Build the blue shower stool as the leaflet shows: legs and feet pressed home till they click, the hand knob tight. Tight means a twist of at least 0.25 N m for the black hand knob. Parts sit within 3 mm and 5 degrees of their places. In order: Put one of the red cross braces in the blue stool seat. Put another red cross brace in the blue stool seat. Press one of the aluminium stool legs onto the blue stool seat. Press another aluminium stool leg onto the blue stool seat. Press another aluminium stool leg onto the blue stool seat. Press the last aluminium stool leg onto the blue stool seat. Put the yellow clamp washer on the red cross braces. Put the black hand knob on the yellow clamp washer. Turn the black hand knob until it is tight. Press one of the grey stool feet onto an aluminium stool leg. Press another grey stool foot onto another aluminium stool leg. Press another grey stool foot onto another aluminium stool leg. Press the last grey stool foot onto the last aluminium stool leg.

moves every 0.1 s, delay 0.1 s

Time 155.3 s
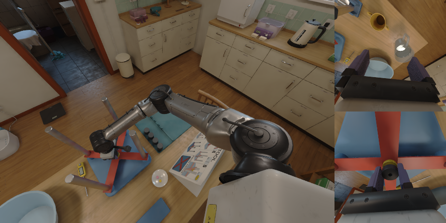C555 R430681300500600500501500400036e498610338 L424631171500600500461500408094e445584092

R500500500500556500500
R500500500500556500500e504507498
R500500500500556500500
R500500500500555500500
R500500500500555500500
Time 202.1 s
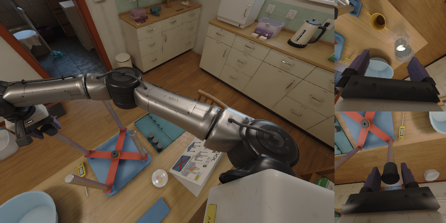C555 R391612302501600500425500434050e471572317 L424630171500600500461500408094e445584092

R530479512500503500500e524489535
R543489518500504500500
R549496520500505499500
R553501521500505499500
R553501521499505500500
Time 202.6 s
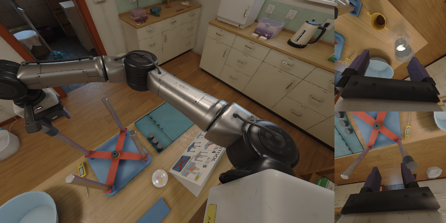C555 R407602308500600501422500438050e484569334 L424631171500600500461500408094e445584092

R553501521499505500500
R553501521500505499500
R553501521500504499500e548500529
R553501521500504499500
R553500521499505499500
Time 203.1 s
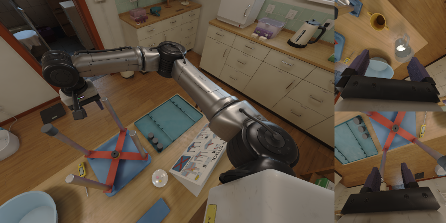C555 R434602319499600501417500444050e508571353 L424631171500600500461500408094e445584092

R553500520499505499500
R552501521500505499500
R552502521500505499500
R550507520500505499500
R544514517500504500500
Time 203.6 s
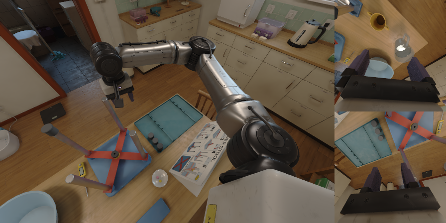C555 R464602331500600500412500453050e541572363 L424631171500600500461500408094e445584092

R530526511
R516535506499501499500
R506539502
R502539501
R500538500
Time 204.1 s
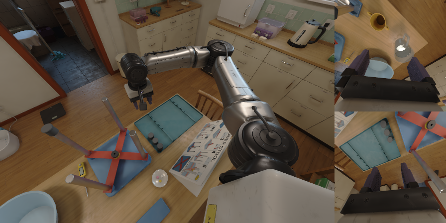C555 R475616335500600500411500455050e551576364 L424631171500600500461500408094e445584092

R500538500e501507500
R500539500
R500538501
R500539500
R500538500
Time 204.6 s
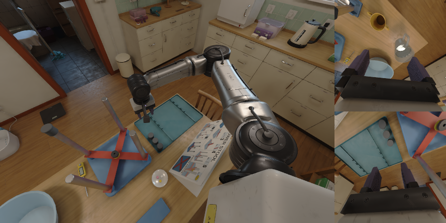C555 R475636335501600500411500455050e551581364 L424631171500600500461500408094e445584092

R500538500
R500538500
R500538499
R500538500
R500538500e493511498
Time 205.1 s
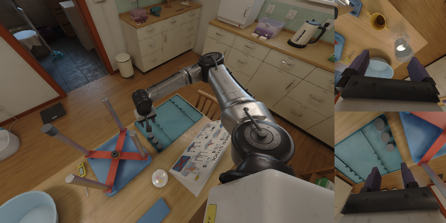C555 R475657335501600500411500455050e549588363 L424631171500600500461500408094e445584092

R500539500
R500538500
R500538500
R501538500
R500537500
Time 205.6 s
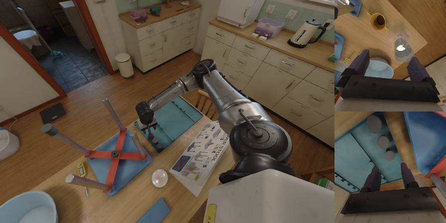C555 R475677335501600500411500455050e544596361 L424631171500600500461500408094e445584092

R500533500
R500526500
R500514500
R500505500
hold
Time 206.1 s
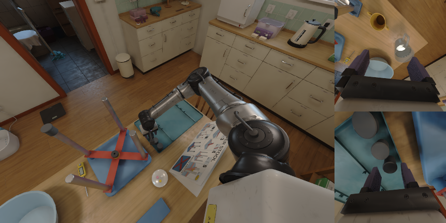C555 R475692335501600500411500455050e541603358 L424631171500600500461500408094e445584092

hold
hold
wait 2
R501507500e496501499
R501514500
R501516499
